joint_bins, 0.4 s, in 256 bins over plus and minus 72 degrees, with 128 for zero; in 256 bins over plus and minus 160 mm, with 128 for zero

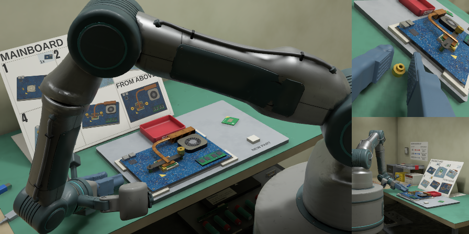R joints -70 63 96 -60 77 -28, 386 363 24, 67 -64 -39, -64 -75 13, 26. Torso joints 205. Camera -555 439 710, 85 -20 -49, -26 -96 -5

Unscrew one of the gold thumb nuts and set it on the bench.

128 128 128 127 128 128 72 128
